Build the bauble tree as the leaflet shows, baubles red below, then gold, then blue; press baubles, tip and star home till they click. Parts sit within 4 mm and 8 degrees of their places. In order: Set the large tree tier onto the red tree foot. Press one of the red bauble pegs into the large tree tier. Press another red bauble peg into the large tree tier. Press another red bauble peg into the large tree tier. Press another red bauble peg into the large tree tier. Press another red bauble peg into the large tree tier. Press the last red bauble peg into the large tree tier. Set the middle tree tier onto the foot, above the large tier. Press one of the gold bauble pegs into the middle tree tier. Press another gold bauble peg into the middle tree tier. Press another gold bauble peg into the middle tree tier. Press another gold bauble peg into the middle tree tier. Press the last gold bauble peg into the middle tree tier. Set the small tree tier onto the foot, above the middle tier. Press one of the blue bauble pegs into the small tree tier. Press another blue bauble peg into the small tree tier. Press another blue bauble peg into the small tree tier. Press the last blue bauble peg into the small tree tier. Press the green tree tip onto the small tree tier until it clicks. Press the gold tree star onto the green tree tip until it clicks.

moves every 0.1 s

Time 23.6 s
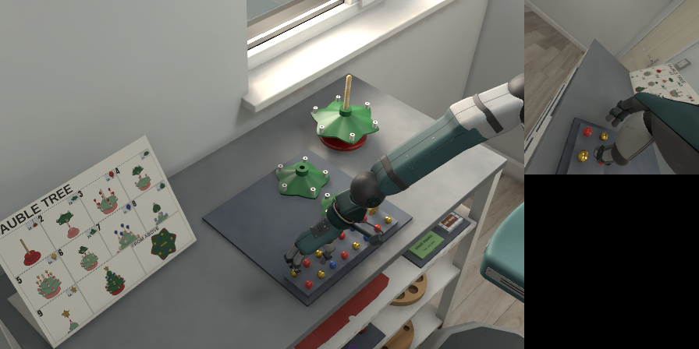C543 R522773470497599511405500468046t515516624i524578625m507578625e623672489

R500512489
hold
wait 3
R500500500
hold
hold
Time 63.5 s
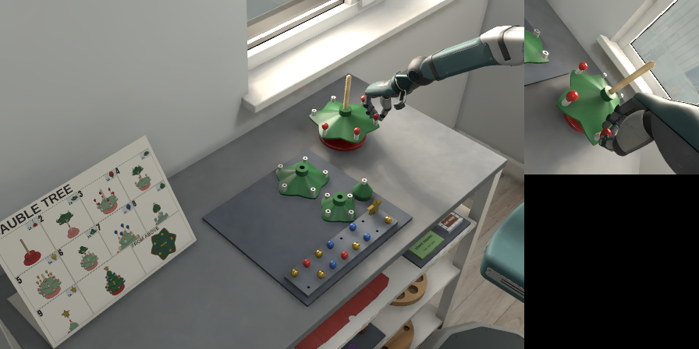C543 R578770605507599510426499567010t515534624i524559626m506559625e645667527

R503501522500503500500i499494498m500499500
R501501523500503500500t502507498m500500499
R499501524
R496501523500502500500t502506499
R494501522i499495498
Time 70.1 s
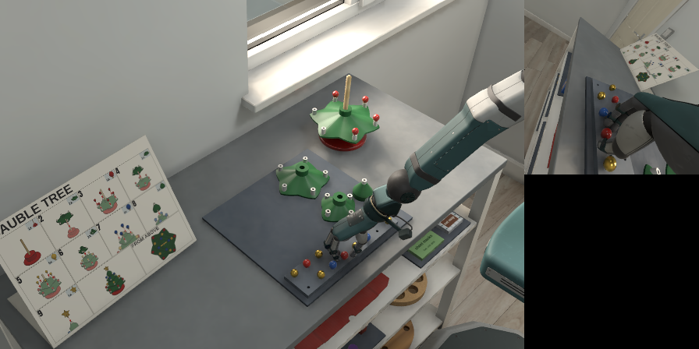C543 R545785489500600503400500491022t515528625i524566626m506565625e632666496

hold
Rt500506500i500493499m500495500
Rt500501500m500495500
Rt501506498i499496499m500498499
Rt502514495i499493498m500495497
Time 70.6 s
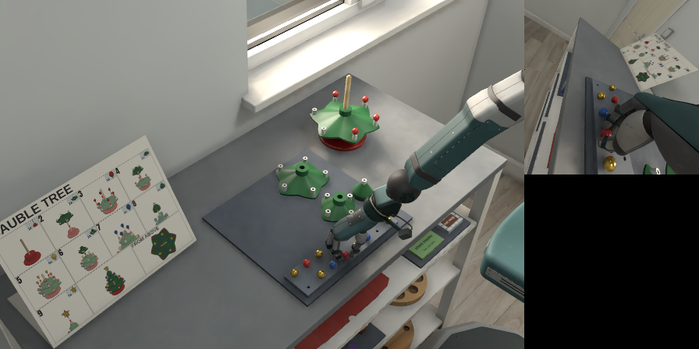C543 R545785489500600503400500491013t515532625i524559626m506560626e632666496

Rt502520493i498490497m499493496
Rt502515495i498492497m499494497
R500496500t501515495i498491497m499493497
R500489500t502515495m500493497
R500478505500501500500
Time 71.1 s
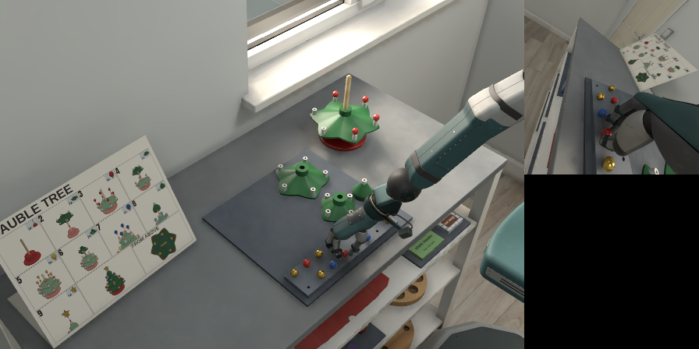C543 R545784489500600503400500491010t515534624i524559626m506559625e633665496

R500468513500503500500t502516495i498490497
R499468526500506500500
R498477541500509500500t502517494m500493497
R496487552500512500500i498490496
R496492556500512500500t503519493i498489496m500492496
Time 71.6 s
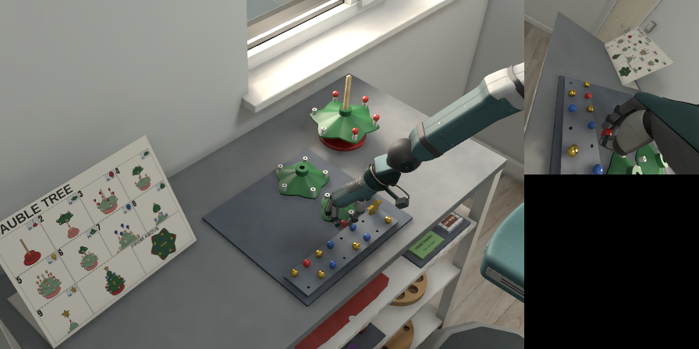C543 R544770504500600503400500504009t515535624i524558626m506559625e642662500

R497494557500512500500t503520492m499491496
R497494558501512500500
R497495559500512500500i497489496
R497495559500512500500t503519493
R498494559501511500500
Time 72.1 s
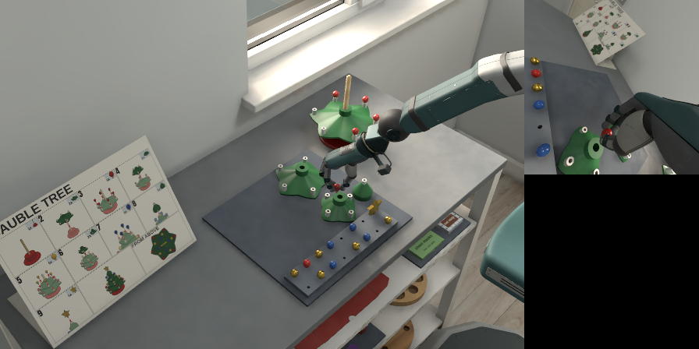C543 R543767532501600503403500525008t515535624i524558626m506559625e640663506

R498494559501511500500
R498494559501511500500
R498494559500510500500
R498495558501510500500
R498495558501509500500
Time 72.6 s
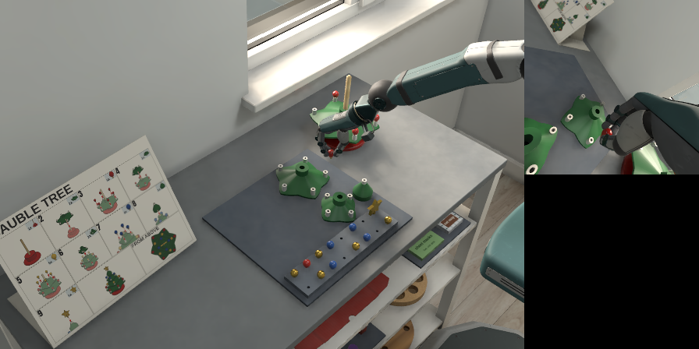C543 R541764561502600503410500543008t515535624i524558626m506559625e635667515

R498494557501509500500
R498494557500509500500
R498495555500508500500
R498498551501507500500
R499502539501505501500
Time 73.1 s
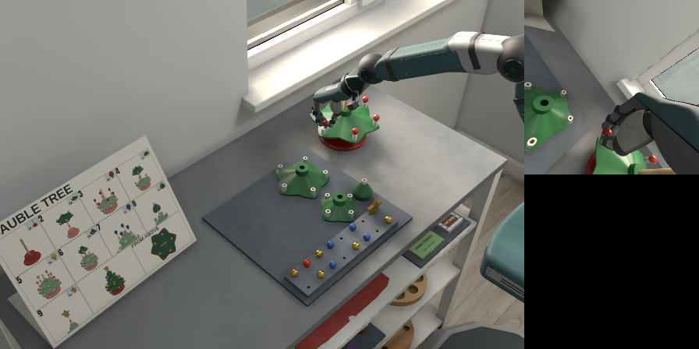C543 R540762589503600502417501556008t515535624i524558626m506559625e630673527

R501509522
R501510509
R501507503
R501502501500500500500
hold
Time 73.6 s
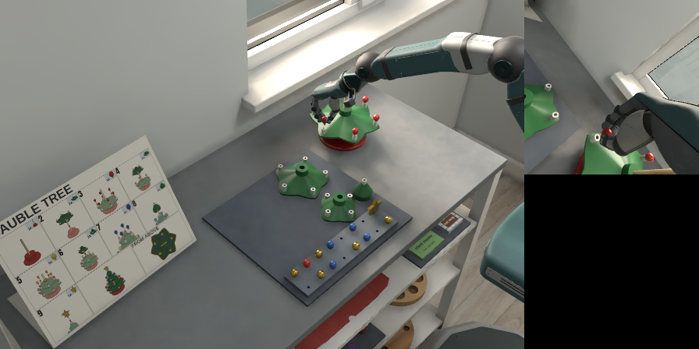C543 R540765595502600503419500558008t515535624i524558626m506559625e628676530

hold
hold
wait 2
R499501500500501501500
R499501500500501502500
R499502499500501502500
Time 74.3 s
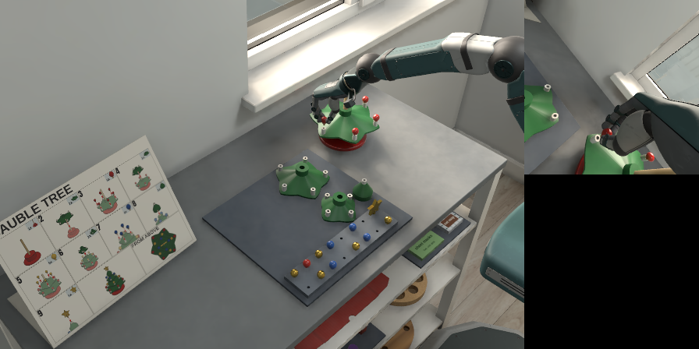C543 R540765595501600503419499559008t515535624i524558626m506559625e628676530

hold
hold
R500501500t502519493i497488495
R500504500
R500507500
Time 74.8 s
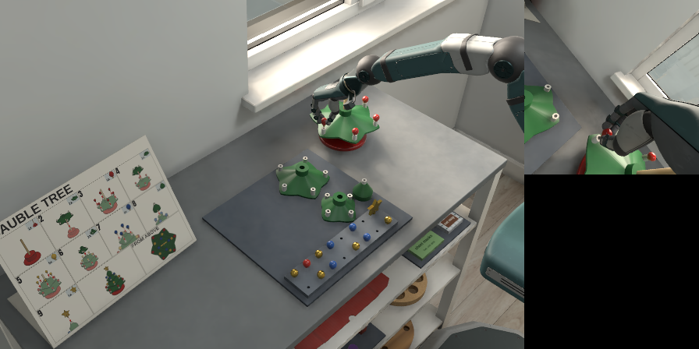C543 R539767595500600503419498559008t514535624i523558626m505559625e628676530

R500508500
R500507500
R500505500
hold
hold
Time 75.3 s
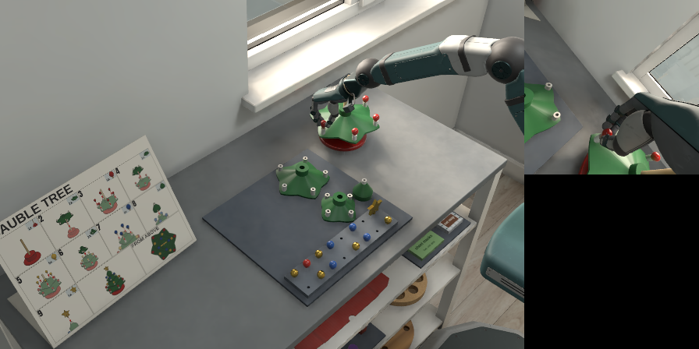C543 R539768595500600503419498559008t514535624i523558625m505559625e627677531

R501503500t504522491i498487495m500489495
R501504500t504525490i498485494m500488494
R501506500t504526489i497485494m500487494
R500508500500500500500
R500509500
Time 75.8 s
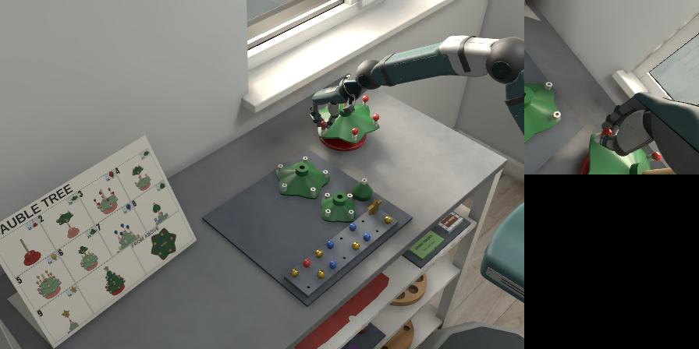C543 R539769595499600503419497559008t514535624i523557625m506559625e627677531

R501510500
R501511501
hold
R500507500
hold
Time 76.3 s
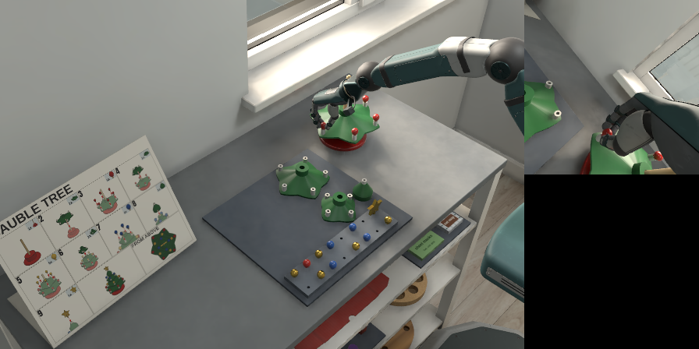C543 R539770595499600504419497559008t514535624i523558625m506559625e626677531

hold
R500504500t503520493i498489496m500491496
R501502500t501507498i499496499m500497499
R500501500t500499500i500501500m500501500
R500498500t500497500i500503500m500503500
R498492498t500495500i500505500m500505500
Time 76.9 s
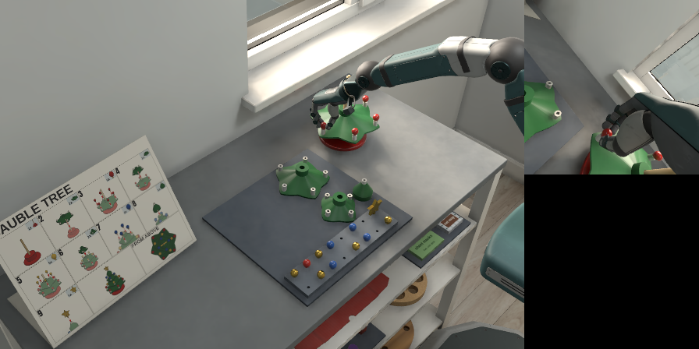C543 R539770595500600503419498559012t514533624i524559626m506561625e627677531

R495485493500499500500t501494500i500508500m500507500
R494483480499497500500
R494486467499496500500i500503499m500502500
R493496454498495500500t500499500i500501500
R492504446497493499500
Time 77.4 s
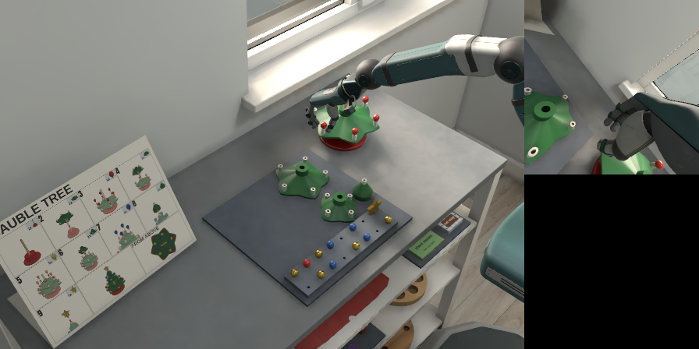C543 R536764582499600502416499555024t515527624i524566625m506567625e629673524

R491508442497493499500
R491508441497492499500
R491508441497492499500
R491509441497492499500
R491509441497492499500
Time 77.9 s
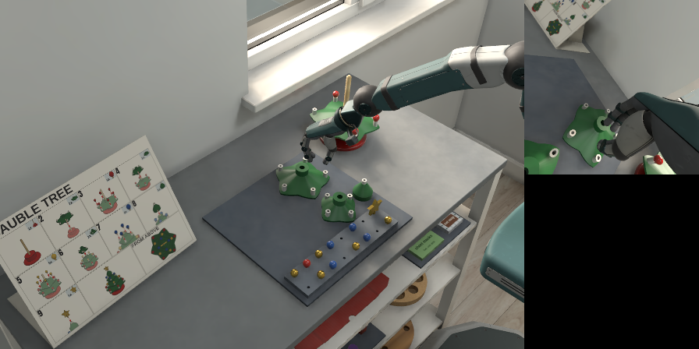C543 R532768553501600497410502543025t515527624i524567626m506567625e629670515

R491508440498491499500
R491509440498491499500
R490509440497491499500
R491509440497492498500
R491509440497491498500
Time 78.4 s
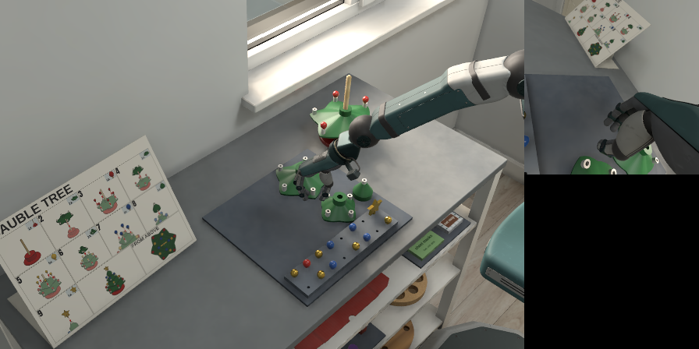C543 R528773523504600494404506528025t515527624i524567626m506567625e626670506

R491508440498491499500
R491508440498491499500
R492509440498492498500
R492510441498492498500
R493513451498493499500
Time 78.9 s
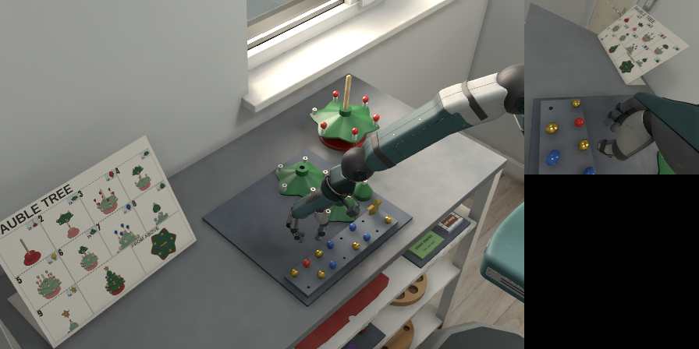C543 R523778493509599491401510512025t515527624i524567626m506567625e620673497

R495517463499495500500
R498518480499498500500
R499516492
R500510498
hold
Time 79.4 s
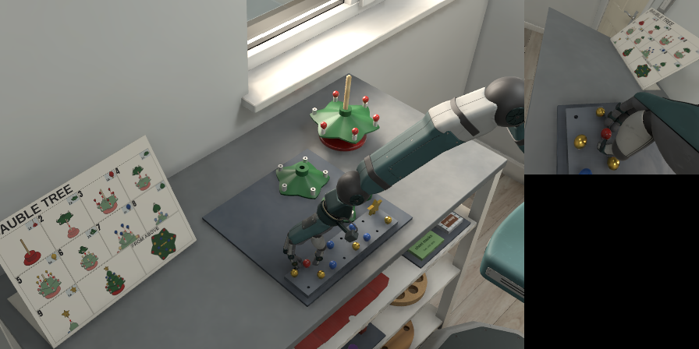C543 R522785483510599490401510507025t515527624i524567626m506567625e615677494

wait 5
R501500500
hold
hold
hold
Rt500505500i500494499m501496500
hold
Ri500495500m500496500
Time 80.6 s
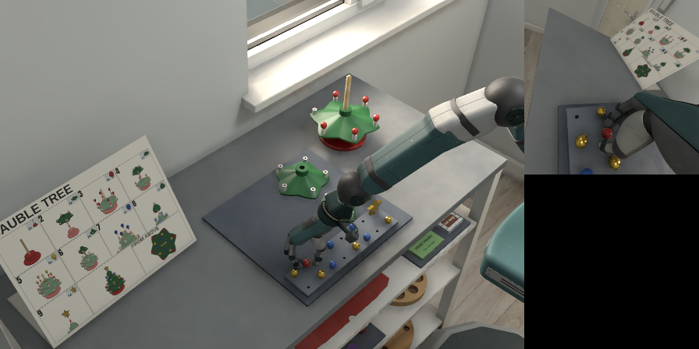C543 R522785483509599490401510507018t515530624i524563625m507564625e615677494

Rt500504500i500496500m500496500
Rt500504500i500496500m500496500
Rt500499500i500495500m500496500
Rt501504499i499499500m500499500
Rt501512496i499496498m499496498
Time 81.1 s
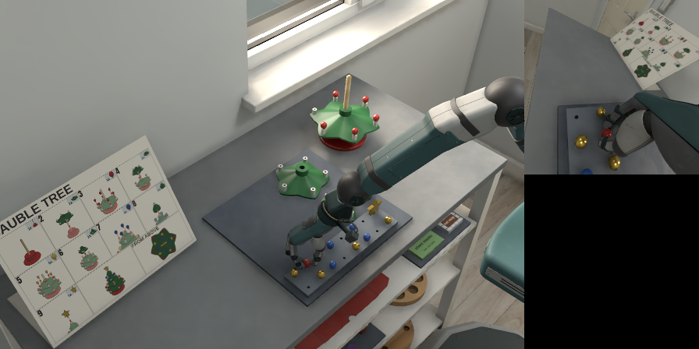C543 R522785483509599490401510507013t515531625i524559626m507560625e616677494

R501500500t502521493i498493497m499493496
Rt502520493i498491497m499492496
R500495500t502519493i498490496m500491496
R500488500i498489496
R501481509500501500500
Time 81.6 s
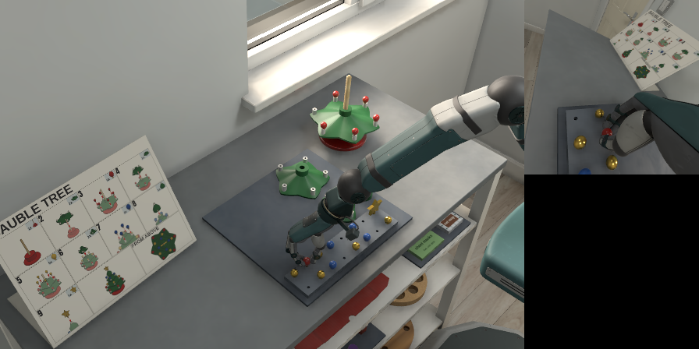C543 R522783483510599490401510507010t515535624i523559625m506560625e617676494

R502477523500504500500
R504480538500507500500
R504486549500509500500
R505492555500511500500
R505494558500511500500
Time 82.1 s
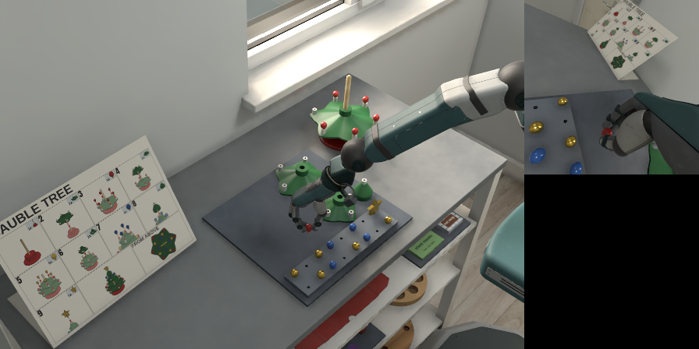C543 R524775505508599489403510523010t515535624i523559625m506560625e622672500

R505493558500511500500
R505493558500511500500
R505493559500511499500
R506493559500511499500
R506493558501510500500
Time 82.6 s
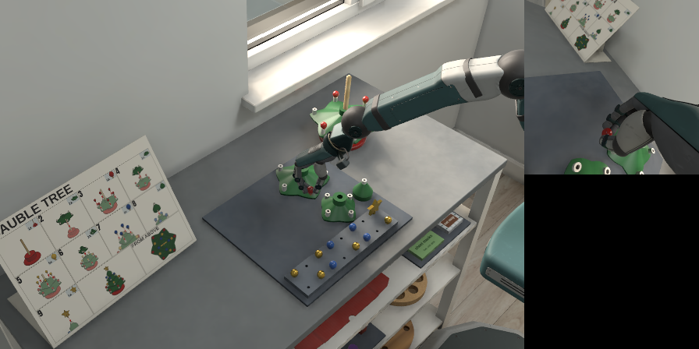C543 R527771534506599487410511541010t515535624i523559625m506560625e624671510

R506493558501510500500
R506493558500510500500
R506494558500510500500
R506494558501510500500t501518494
R506493558501510500500
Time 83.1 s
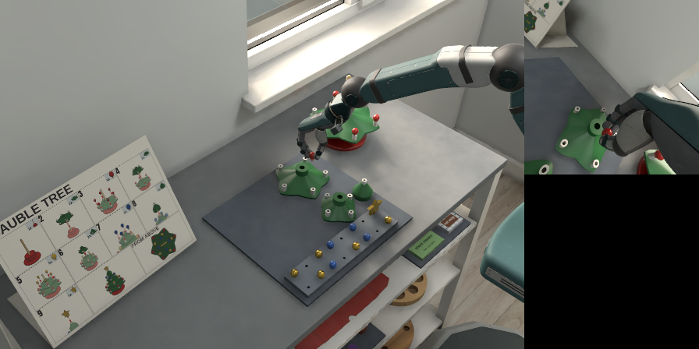C543 R529767563504599487418511557010t515535624i523559625m506560625e624674519

R506493558500509500500
R506493558501509500500
R506494558501509500500
R506493558501509501500
R506493557500508501500
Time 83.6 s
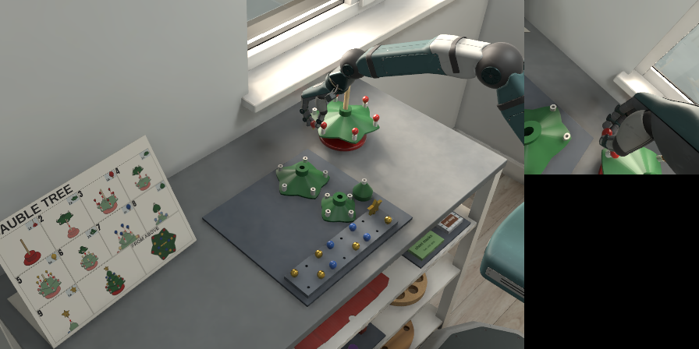C543 R532764592501599486429510569010t515534624i523559625m506560625e622680531

R506493557500508500500
R506494555500507500500
R506496551501507500500
R505502539501505501500
R503509522
